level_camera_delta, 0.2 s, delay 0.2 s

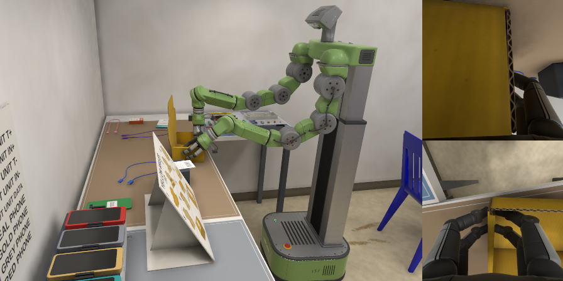R -54 625 1672, 0 100 3, 6 3 -100, 4, tips 19 -10 142, 18 9 142, -18 8 142, -18 -12 143. L -109 621 1442, -78 62 -6, 7 0 -100, 3, tips 18 10 144, 18 -9 143, -18 -10 144, -18 9 143. Base. Camera 1464, 1 35 93, 100 -3 0

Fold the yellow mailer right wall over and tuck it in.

R501501500500499500497t500510495i500478489m500481489r500527484 L501528501500500500497t500496498i500503500m500509497r500494498 B500500500
